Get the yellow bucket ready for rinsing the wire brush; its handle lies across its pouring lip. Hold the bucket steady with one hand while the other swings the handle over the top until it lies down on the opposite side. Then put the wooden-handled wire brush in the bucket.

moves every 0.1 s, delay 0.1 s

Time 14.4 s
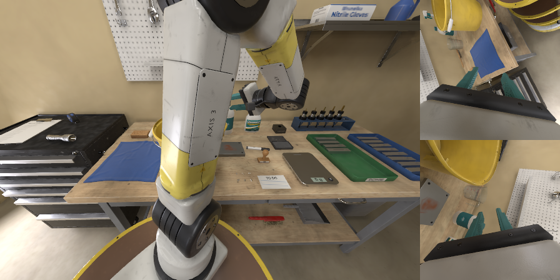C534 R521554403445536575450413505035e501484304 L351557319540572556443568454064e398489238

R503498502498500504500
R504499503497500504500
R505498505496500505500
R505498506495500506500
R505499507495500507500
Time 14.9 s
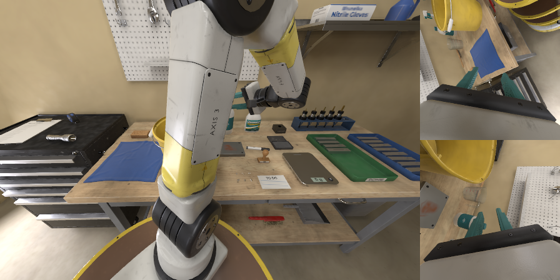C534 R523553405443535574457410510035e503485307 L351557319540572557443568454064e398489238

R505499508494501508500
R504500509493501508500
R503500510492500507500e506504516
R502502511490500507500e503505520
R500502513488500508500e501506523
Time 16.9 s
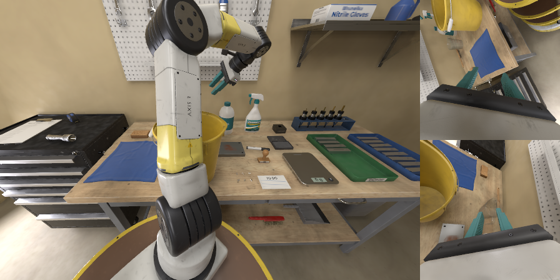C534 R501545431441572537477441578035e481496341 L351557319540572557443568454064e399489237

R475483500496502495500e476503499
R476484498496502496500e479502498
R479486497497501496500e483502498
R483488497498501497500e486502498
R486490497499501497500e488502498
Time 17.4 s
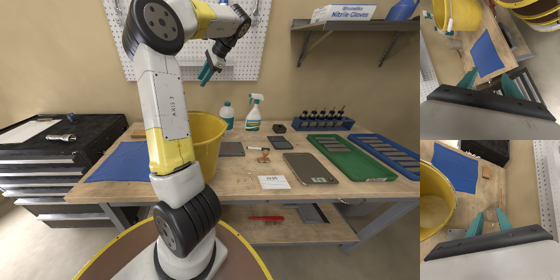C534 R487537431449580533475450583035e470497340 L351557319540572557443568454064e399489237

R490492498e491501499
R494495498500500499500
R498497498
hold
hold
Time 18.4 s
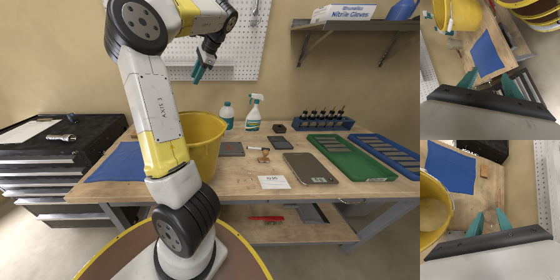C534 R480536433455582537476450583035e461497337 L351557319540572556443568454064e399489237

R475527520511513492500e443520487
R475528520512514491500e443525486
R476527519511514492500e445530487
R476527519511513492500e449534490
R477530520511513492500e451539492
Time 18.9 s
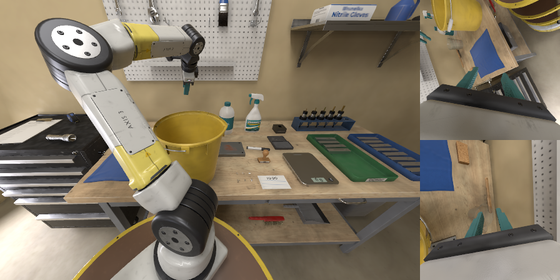C534 R466551444479577560488437576035e433508330 L351557319540572557443568454064e399489237

R476532520510513493500e454545494
R476534521509512493500e458548497
R477535522509511494500e463551499
R479537522508509494500e469552502
R480538522507508495500e475552504
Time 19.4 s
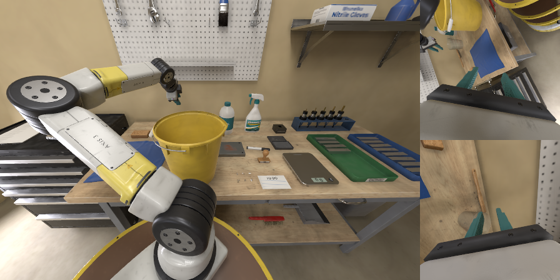C534 R453569456505566575495425566035e409532327 L351557319540572557443568454064e399489237

R481538522507508496500e480550506
R482539521506507496500e485549507
R483540521505505497500e489549510
R484540522505505497500
R483540522505505497500
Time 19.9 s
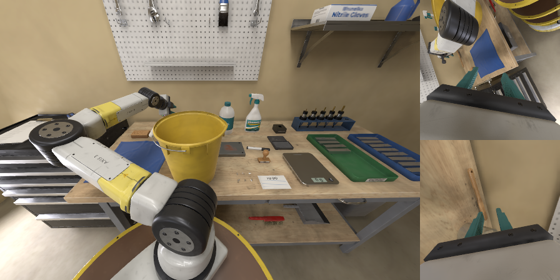C534 R442591468521556580497418557035e399559331 L352557319540572557443568454064e399489237

R483539521504505497500e499550512
R485536519504504497500e502549513
R488531517504504498500e505543512
R491522512503503499500e505532510
R494514507502501499500
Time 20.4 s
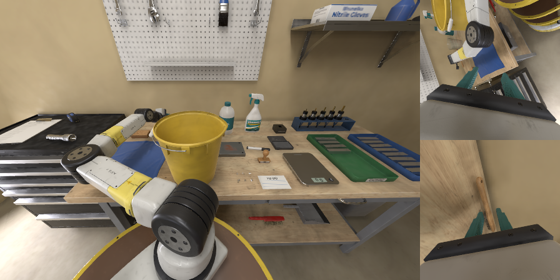C534 R433612480531548582497414551035e400584337 L352557319540572557443568454064e400489237

R498506503
hold
hold
R501500499
hold
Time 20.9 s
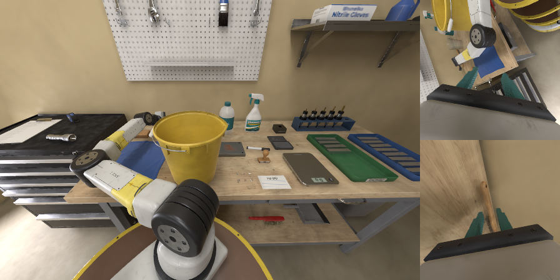C534 R432616482533546582497413550035e400589338 L352557319540572557443568454064e399489237

R502501503
R503505510500501500500
R505508516
R506510518
R505509517
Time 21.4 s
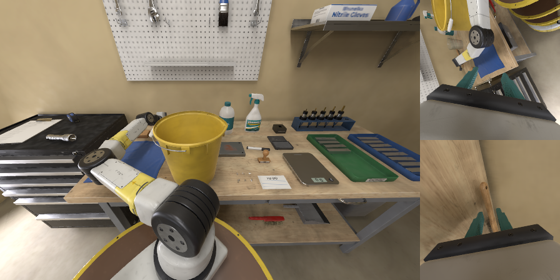C534 R433619487534546582497413550035e403591342 L352557319540572557443568454064e399489237

R505509517
R505508515
R505506512
R503503507
R501501502
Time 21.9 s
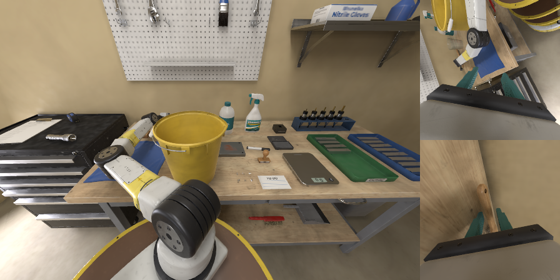C534 R435623495534546582497413550035e409594351 L352557319540572557443568454064e399489237

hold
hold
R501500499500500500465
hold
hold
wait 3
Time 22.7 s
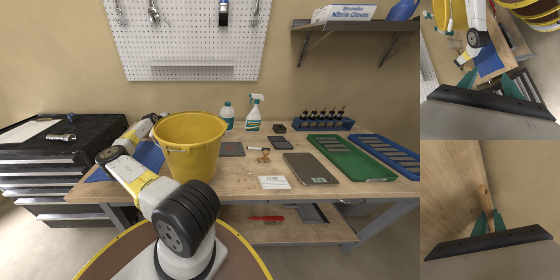C534 R435624495533546582497413550017e409594351 L352557319540572557443568454064e399489237

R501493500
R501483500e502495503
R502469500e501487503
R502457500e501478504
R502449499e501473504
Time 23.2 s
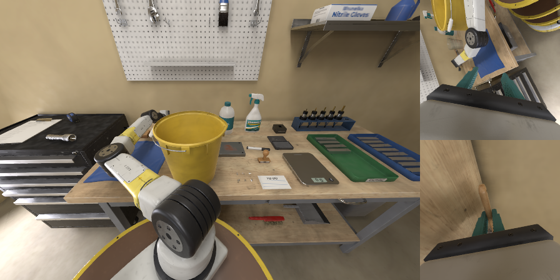C534 R435617496533546582497413550016e409591352 L352557319540572557443568454064e399489237

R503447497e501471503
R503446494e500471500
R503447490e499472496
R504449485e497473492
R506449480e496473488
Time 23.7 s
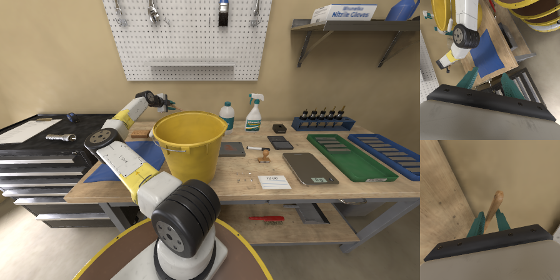C534 R436589494533547582498414550030e409574351 L352557319540572556443568454064e399489237

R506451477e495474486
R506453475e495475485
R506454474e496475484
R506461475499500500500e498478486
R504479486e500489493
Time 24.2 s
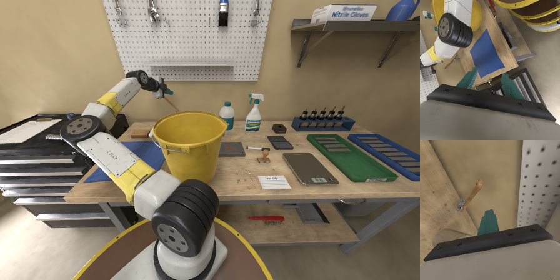C534 R438562481533546582497413550000e406558342 L352557319540572556443568454064e399489237

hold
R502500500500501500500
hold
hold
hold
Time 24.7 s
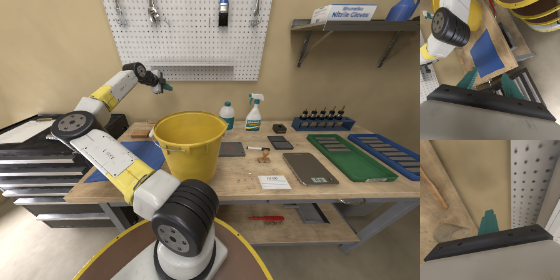C534 R439557478533547582498414551000e405555340 L352557319540572557443568454064e399489237

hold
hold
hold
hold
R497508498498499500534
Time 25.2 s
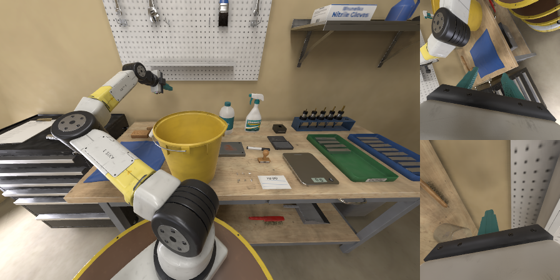C534 R439557478533547582498414551000e405555340 L352557319540572557443568454064e399489237

R493518497495497501500
R487530496492496502500
R482540495489495502500e500504502
R478547494487494502500e500506504
R478549494487493502500e501505505
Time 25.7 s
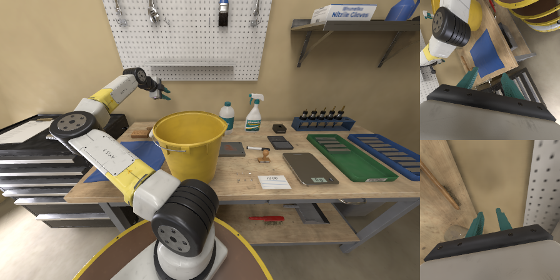C534 R433570476528557577496420560034e405555340 L352557319540572557443568454064e399489237

R478549493487493503500e502505507
R477550493486493503500e504506510
R477550493486493502500e505507513
R478548493486493502500e506509514
R480543493488494503500e507509515
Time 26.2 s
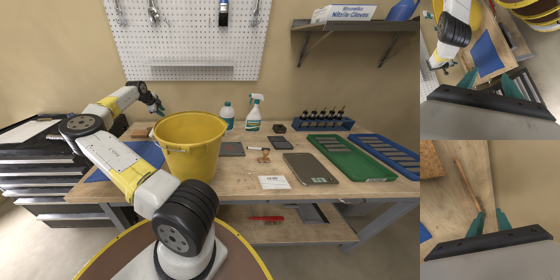C534 R420598473516576563490438578034e406558343 L352557319540572557443568454064e399489237

R483537494490495503500e506509513
R489525495493496502500
R494514497496497501500
R498506498
R500501499499500500500
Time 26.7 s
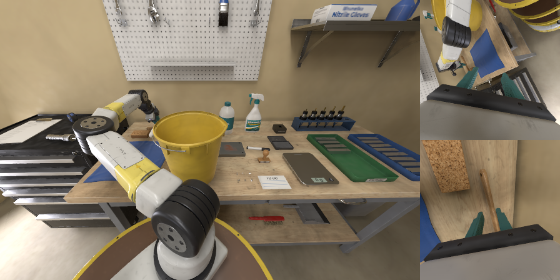C534 R412615471509586551484451586034e408561348 L352557319540572557443568454064e400489237

hold
hold
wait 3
R502499500
hold
hold
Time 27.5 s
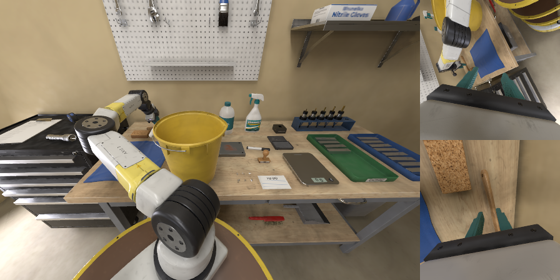C534 R412616471509586550484452586034e409562348 L352557319540572557443568454064e399489237

hold
R500506507501500500493
R500513514
R500517515501499501500
R500516512
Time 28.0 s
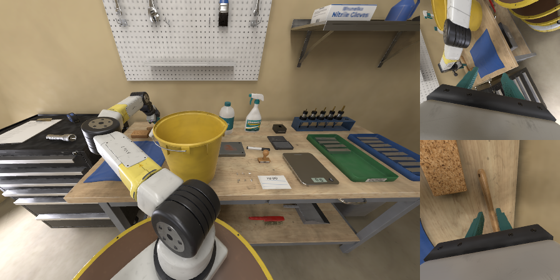C534 R412620475509586551484451586034e410564351 L352557319540572557443568454064e399489237

R501515509
R501512507
R501507504
hold
R500499499
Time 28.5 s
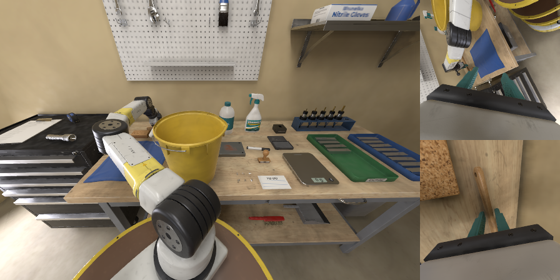C534 R411626479508586551484450585027e413568356 L352557319540572557443568454064e399489237

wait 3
R501500500500500500473
hold
R501501500
R501501500
hold
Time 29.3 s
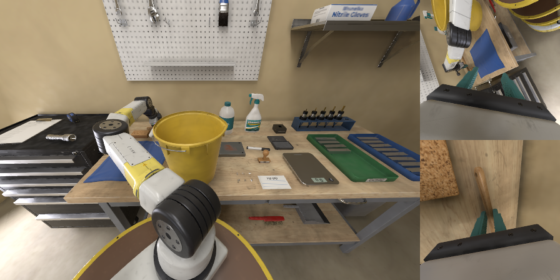C534 R411627479508585551484450585018e414568356 L352557319540572557443568454064e399489237

hold
hold
R499492495e498501498
R497482490
R495470485
R494460481
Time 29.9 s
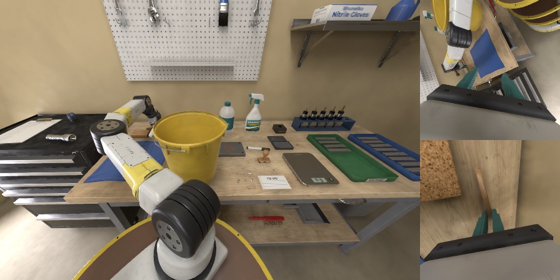C534 R410623477508586551484450585013e412567354 L352557319540572556443568454064e399489237

R494456477e491480482
R496456475
R499457473
R502457472
R504458470e495479477
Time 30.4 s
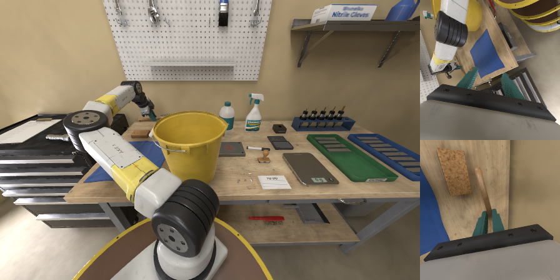C534 R407601465507585551484450585013e407554343 L352557319541572556443568454064e400489237

R506459469499501500500e496481477
R506460469e498480478
R507460469e499479478
R507460469e500480478
R507460469e502481479
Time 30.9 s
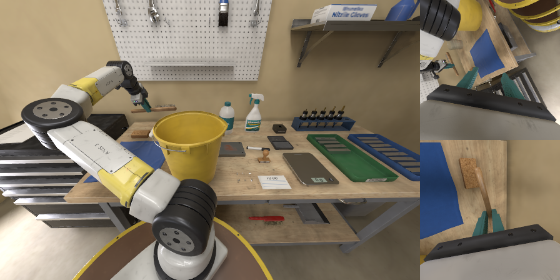C534 R410579449507586551485451586013e405541328 L352557319541572556443568454064e399489237

R508460469499500500500e503481480
R509461468
R510462467498501501500
R512464466498501501500
R517468465497501502500e508482482
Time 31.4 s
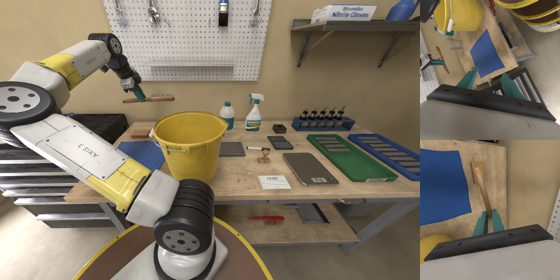C534 R413557431506587549486452586013e408529315 L352557319541572556443568454064e399489237

R520472464495501502500
R522477465494501503500
R523483468494502503500
R519489476495502502500
R512494485497501501500
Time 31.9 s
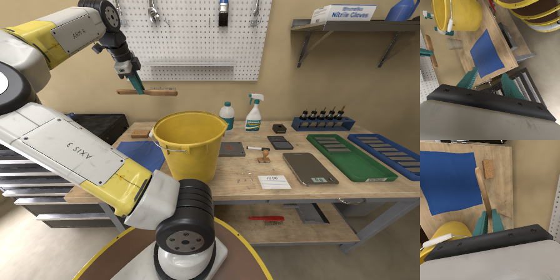C534 R423544412502591542490458590013e413518304 L352557319541572556443568454064e399489238

R507496493499500501500
Re499502503
hold
hold
hold
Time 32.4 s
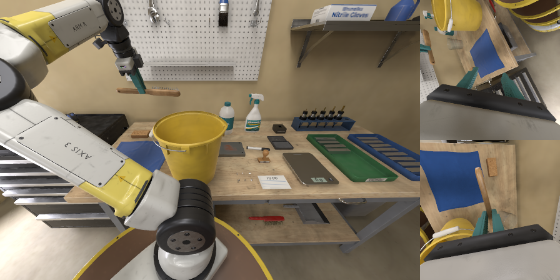C534 R427542408501592539492461592013e415516302 L351557319540572557443568454064e399489237

R507500491497500501500
R513501481494501503500
R520501471490502504500
R525501463487502505500
R528502459486501507500e526475488
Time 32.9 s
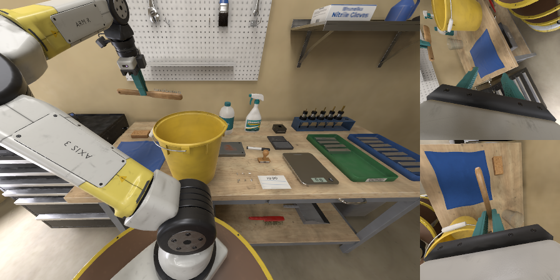C534 R431543401498595531494469595013e418512300 L352557319541572557443568454064e399489237

R530504458485501508500e537468484
R533509460486501510500e540469486
R534515465488501512500e534477492
R534522473490501513500e529482499
R533528481493500514500
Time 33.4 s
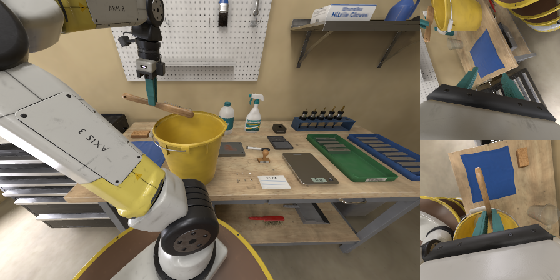C534 R447547379480598507500492600013e435498292 L351557319541572556443568454064e399489238

R532532489496500516500
R531534495498500516500e529487520
R530535498500500516500
R529536499501500516500
R526538499500500512500
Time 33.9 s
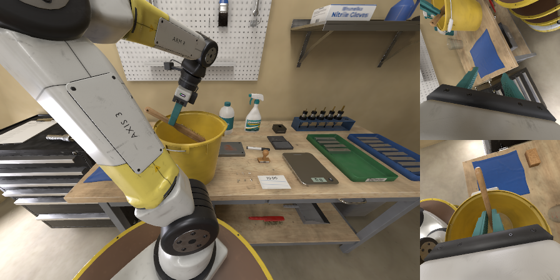C534 R464565374451587500500500600013e453489300 L351557319541572557443568454064e399489238

R521541499500501507500
R513542499500501501500e535495514
R506541499500500495500e524498508
R502532499501500494500
R501523499501500495500
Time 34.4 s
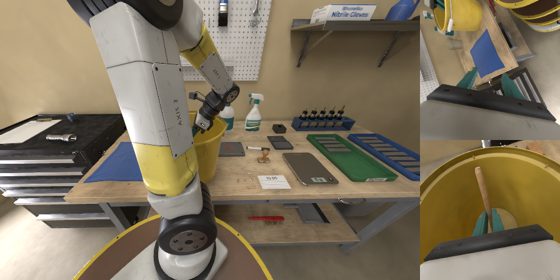C534 R472588374442581500500500600013e477485309 L351557319540572557443568454064e399489238

R501518499
R501516499500500498500
R501515499500501498500
R501513500500501498519
R501507500
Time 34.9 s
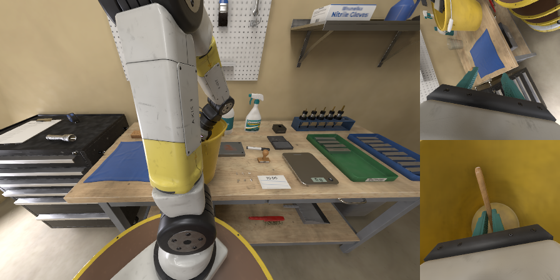C534 R473600374446584501501500600013e483485312 L351557319540572557443568454064e399489238

R501501499
hold
hold
hold
hold
hold
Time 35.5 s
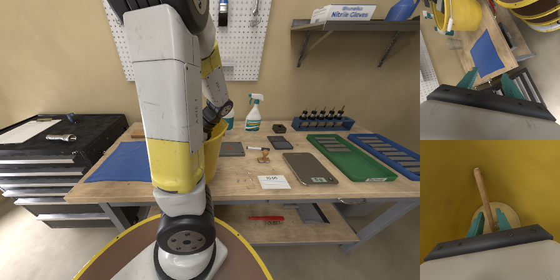C534 R473602374447585501501500600032e485485312 L351557319540572557443568454064e399489238

R502490499
R503480499
R502469499500499499500e465501490
R501460499500499498500e461503486
R499455499500500496500e458505483
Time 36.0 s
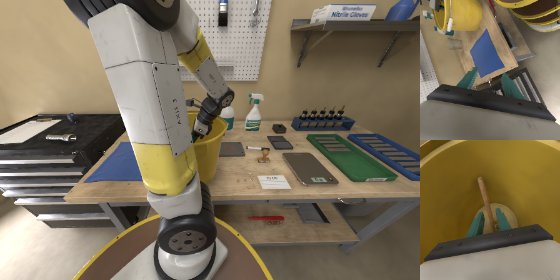C534 R474591374448586501501499600032e475485310 L351557319540572556443568454064e399489238

R497454499499500494500e461507483
R496453498499500494500e467508485
R496453498499500494500e473507486
R492454497499500494500e477507486
R488456494500499494500
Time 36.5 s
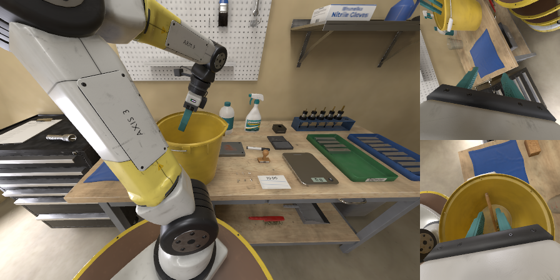C534 R471566373459591501501499600032e454489301 L351557319540572557443568454064e399489238

R482459491500499494500
R478461489499500494500
R477466489499500495500
R478472489499500496500e494503484
R484479492499500497500e506498484
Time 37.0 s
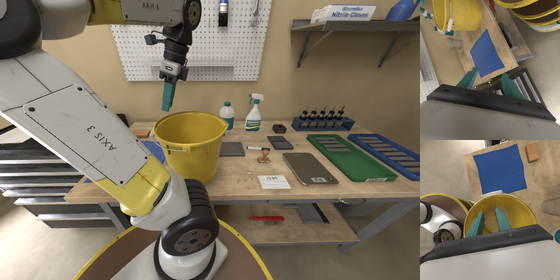C534 R460545369470595501501499600032e441494292 L351557319540572557443568454064e399489238

R491486494500500498500e506498490
R496494497
hold
R501500500
hold
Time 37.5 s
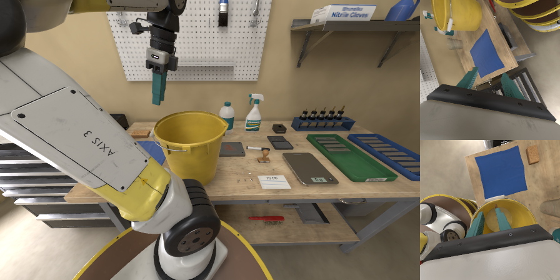C534 R456540367473596501501499600032e442494287 L351557319540572557443568454064e399489238

hold
hold
hold
R502500500
hold
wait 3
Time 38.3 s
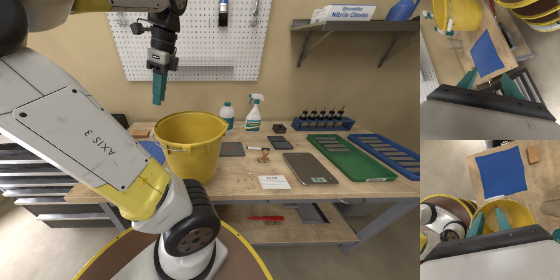C534 R456540367473596501501499600032e443494287 L351557319540572557443568454064e399489238

hold
hold
hold
hold
hold
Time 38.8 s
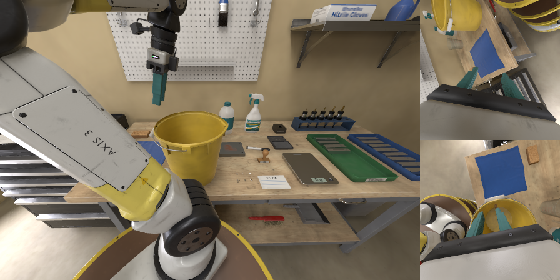C534 R456540367473596501501499600032e443494287 L351557319540572557443568454064e399489238

done
